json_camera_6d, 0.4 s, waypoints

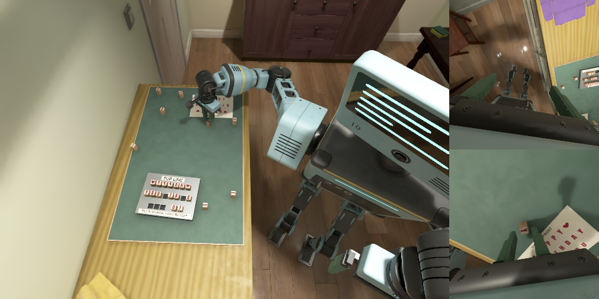R -73 -144 1139, -1 55 84, -73 -58 37, 31. L 252 243 442, 0 54 84, -84 -45 29, 110. Base. Camera 949, 0 -54 -84
{"right": {"position": [-0.073, -0.144, 1.139], "rotation": [-0.688, 0.604, -0.403, -0.726, -0.578, 0.373], "gripper": 0.031}, "left": {"position": [0.252, 0.243, 0.442], "rotation": [-0.535, 0.711, -0.457, -0.845, -0.449, 0.290], "gripper": 0.110}, "base": [0.000, 0.000, 0.000]}

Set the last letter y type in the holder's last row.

{"right": {"position": [-0.073, -0.131, 1.160], "rotation": [-0.672, 0.617, -0.410, -0.741, -0.565, 0.363], "gripper": 0.031}, "left": {"position": [0.252, 0.243, 0.442], "rotation": [-0.535, 0.711, -0.457, -0.845, -0.450, 0.290], "gripper": 0.110}, "base": [0.000, 0.000, 0.000]}
